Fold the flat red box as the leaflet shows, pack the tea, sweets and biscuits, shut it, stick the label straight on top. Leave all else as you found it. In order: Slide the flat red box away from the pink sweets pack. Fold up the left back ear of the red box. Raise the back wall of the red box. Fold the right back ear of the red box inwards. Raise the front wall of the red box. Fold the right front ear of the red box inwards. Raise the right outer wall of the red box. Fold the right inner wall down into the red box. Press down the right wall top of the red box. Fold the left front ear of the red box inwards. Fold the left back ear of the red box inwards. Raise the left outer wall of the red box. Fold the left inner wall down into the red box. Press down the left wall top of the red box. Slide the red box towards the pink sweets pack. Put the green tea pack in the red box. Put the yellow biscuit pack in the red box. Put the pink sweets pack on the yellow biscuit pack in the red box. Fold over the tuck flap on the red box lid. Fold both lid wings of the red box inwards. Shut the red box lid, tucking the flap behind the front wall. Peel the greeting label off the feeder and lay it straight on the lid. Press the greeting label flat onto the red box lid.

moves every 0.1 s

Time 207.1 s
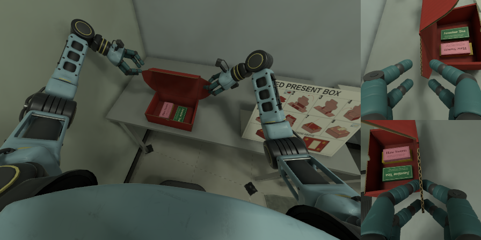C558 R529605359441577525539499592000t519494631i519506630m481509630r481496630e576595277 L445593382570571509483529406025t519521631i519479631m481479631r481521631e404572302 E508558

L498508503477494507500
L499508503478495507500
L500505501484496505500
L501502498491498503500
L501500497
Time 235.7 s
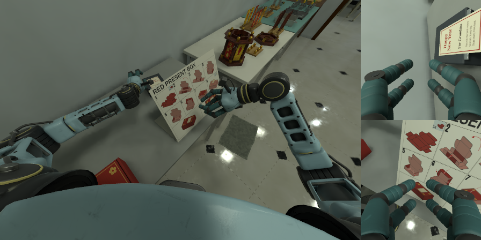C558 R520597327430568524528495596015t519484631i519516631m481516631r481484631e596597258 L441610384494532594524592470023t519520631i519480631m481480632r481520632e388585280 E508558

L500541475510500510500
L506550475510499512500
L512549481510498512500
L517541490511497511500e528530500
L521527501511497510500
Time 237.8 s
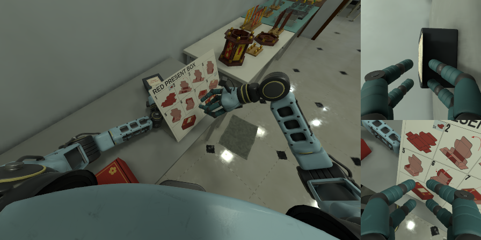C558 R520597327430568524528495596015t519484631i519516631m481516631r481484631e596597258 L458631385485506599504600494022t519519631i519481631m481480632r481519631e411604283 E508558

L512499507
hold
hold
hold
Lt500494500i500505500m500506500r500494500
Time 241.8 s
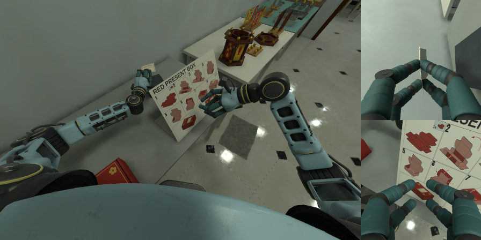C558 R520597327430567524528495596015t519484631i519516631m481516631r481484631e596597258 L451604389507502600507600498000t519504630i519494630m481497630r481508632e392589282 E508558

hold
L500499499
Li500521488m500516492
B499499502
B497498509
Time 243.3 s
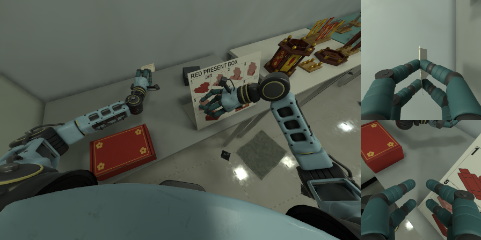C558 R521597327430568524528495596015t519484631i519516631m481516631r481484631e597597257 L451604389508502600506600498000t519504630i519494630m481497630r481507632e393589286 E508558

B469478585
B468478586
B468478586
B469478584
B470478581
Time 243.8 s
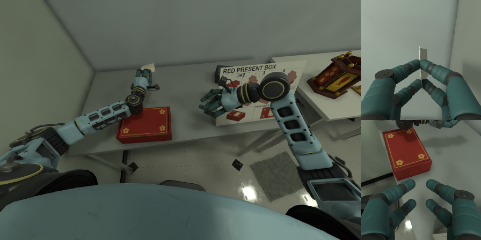C558 R521597327430568524528495596015t519484631i519516631m481516631r481484631e597597257 L451604389508502600506600498000t519504630i519494630m481497630r481507632e393589287 E508558

B471479577
Lm500515492r500471480 B473481572
B476484566
B478485559
B481487551
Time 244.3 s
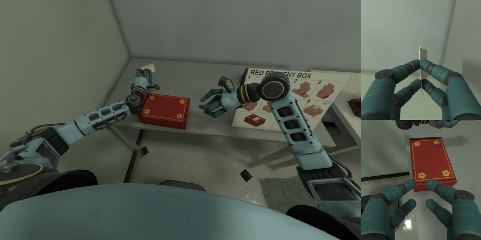C558 R521597327430568524528495596015t519484631i519516631m481516631r481484631e596597259 L451604389508502600506600498000t519504630i519494630m481496631r481506631e392589282 E508558

B484489543
B488492533
B491495523
B495497513
hold
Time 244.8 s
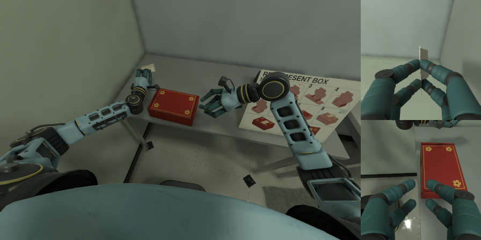C558 R520597327430568524528495596015t519484631i519516631m481516631r481484631e596597259 L451604389508502600506600498000t519504630i519494630m481495631r481506631e392589282 E508558

hold
hold
hold
hold
R497506513503498498500 L508501487496501502500
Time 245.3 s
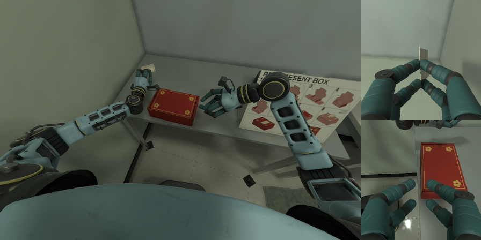C558 R520597327430568524528495596015t519484631i519516631m481516631r481484631e596597258 L451604389507502600506600498000t519504630i519494630m481495631r481506631e392589282 E508558

R494513529505496496500 L518503476492503504500
R491521546508494493500 L529505464487507505500
R489526555510493491500 L535506458484510504500
R488528560512492490500 L539505455484514503500
R487528562513492489500 L542503454486517502500
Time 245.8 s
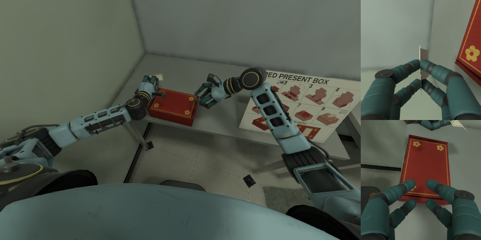C558 R517605344434571525519483597016t519484631i519516631m481516631r481484631e589596269 L461607376516518597500598481000t519504630i519494630m481495631r481506631e389587280 E508558

R488526559513492490500 L543501454488519502500t499487493m501517492r501472480e492488501
R489524552512493491500 L543501454489520503500
R493516535508496493500 L541502455489520502500
R497508518 L540505457489520502500
R500502506503500498500 L535507463490521500500
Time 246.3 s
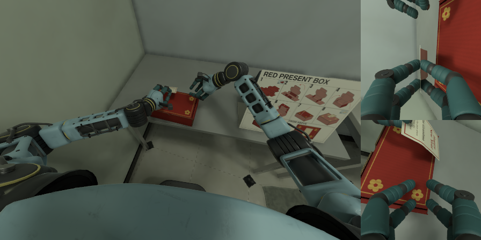C558 R513614363440575529508469595016t519484631i519516631m481516631r481484631e578592279 L480609356541535584489593466000t518504630i519494630m481494631r481505630e387583280 E508558

L529507470492520499500m501519491
L519505480495515499500
hold
hold
hold
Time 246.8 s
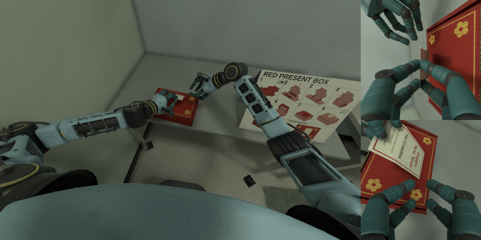C558 R513614363440574530508468595016t519484631i519516631m481516631r481484631e578592279 L486610350554540574484591463000t518504630i519494630m481494632r481504630e386581281 E508558

Lt500487493i501521487m501520489
hold
R494499503499500500500 L501501501499501499500
R481498510498499500500 L502505503498501498500r500474482
R466498518498498500500 L502509506498501497500
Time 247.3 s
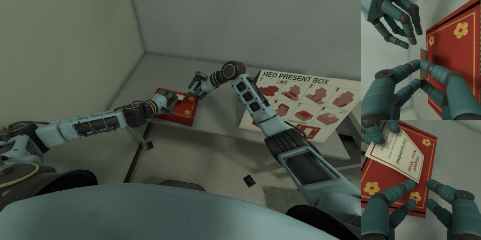C558 R510614365440575528507470595016t519484631i519516631m481516631r481484631e576591281 L486611350555540573485591462000t518504630i519494630m481494632r481504630e385581281 E508558

R453499523 L502511507497501497500
R449502520500500499500 L501511505497501497500
R453505513502502499500 L500510500497501498500
R464509505 L499511495497500500500
R477513500503502501500 L499511493497500501500
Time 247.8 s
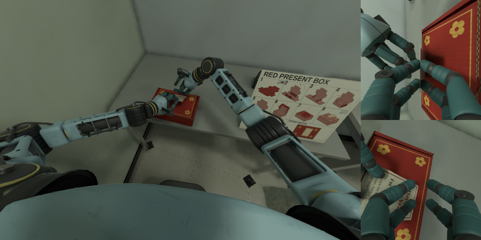C558 R492616371441575529507470595016t519484631i519516631m481516631r481484631e561586288 L487616351557541571487590458000t518504630i519494630m481494632r481504630e387582280 E508558

R489512498502501501500 L500513493497500501500
R496508498 L500513494496500501500
R499503499 L500512495496500501500
hold
hold
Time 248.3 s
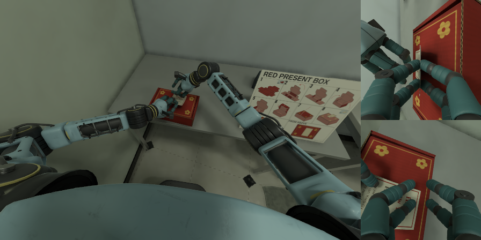C558 R490619371440574530508468595016t519484631i519516631m481516631r481484631e559587288 L486621350557545569486588454000t518504630i519494630m481494632r481504630e387583280 E508558

hold
hold
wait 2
R499504499
R496509499
R496514499 Lm500521489r500475483
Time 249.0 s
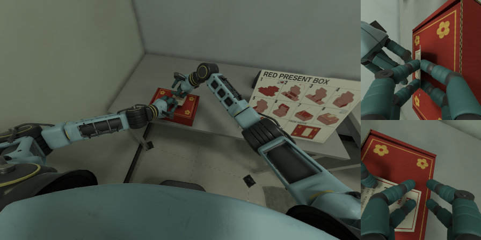C558 R489620372440574530508468595016t519484631i519516631m481516631r481484631e559587288 L486621350557545569486588454000t518504630i519494630m481494632r481504630e387583280 E508558

R497516499
R499516499
R500516499
R501514499
Rr500492504
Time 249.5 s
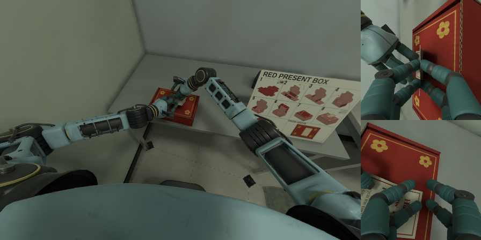C558 R489625372440574530508468594016t519484631i519516631m481516631r481495625e557588288 L486621350557545569486588454000t518504630i519494630m481494632r481504630e387583281 E508558

Rr500487506
Rr500482508
Rr500478509
Rr500475509
Rr500472510 Lt500494497i500511495m500511495r500487493
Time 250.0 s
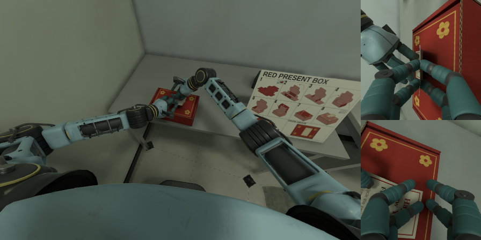C558 R489625372440574531508467594016t519484631i519516631m481516631r481497625e557588288 L486621350557545569486588454000t518504630i519493630m481494632r481504630e387583281 E508558

Rr500470510 Lt500499500i500499500m500499500r500499500
Rr500467510 Lt500502500i500498500m500498500r500502500
Rr500465509 Lt500504500i500496500m500496500r500504500
Rr500462509 Lt500512500i500490500m500489499r500511500
Rr500460509 Lt500514500r500514500
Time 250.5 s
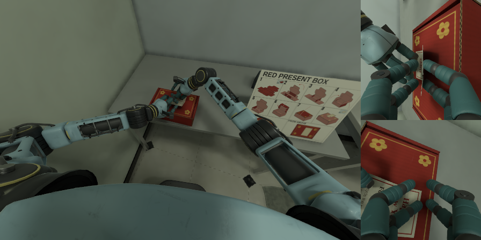C558 R489624373440574531508467594016t519484631i519516631m481516631r481495627e557588288 L486621350557545569486588454010t518512631i519486631m481486632r481511630e387583281 E508558

Rr500458508 Lt500513500i500494500m500493499r500514500
Rr500457507 Lt500509499r500511500
Rr500456507 Lt500505500i500499500r500508500
Rr500455506 Lt500496499i500506498m500508498r500495499
Rr500453506 Lt500484496i500520492m500522491r500477493
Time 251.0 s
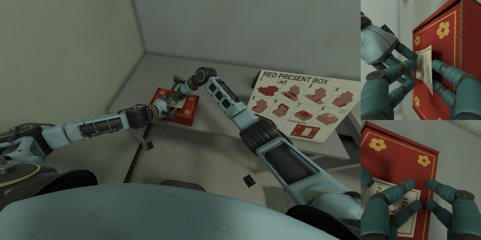C558 R489624373440574531508467594016t519484631i519516631m481516631r481494628e557588288 L486621350557545569486588454019t518521630i519485630m481486630r481521630e387583281 E508558

Rr500452505 Lt500474489i500534480m500535479r500461480
Rr500451505 Lt500474487i500534476m500534475r500461475
Rr500453504 Lt500487494i500517489m500520487r500477487
Rr500453503 Lt500494498i500509495m500511494r500486493
Rr500453503 L499499496t500501501i500501500m500503499r500495499
